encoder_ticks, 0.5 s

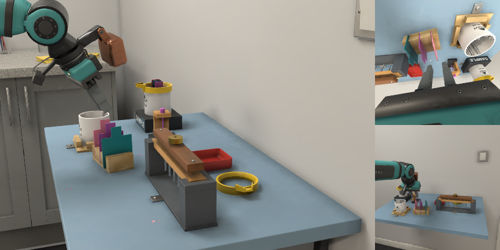R joints -2 -17 118 11 52 -22, 580 49 973, 46 16 -87, -33 94 0, 24. Camera 580 -1063 1238, 17 95 -28, 98 -18 -1
2029,1851,3385,2173,2638,1798,24

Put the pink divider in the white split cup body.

2031,1856,3424,2182,2596,1783,24
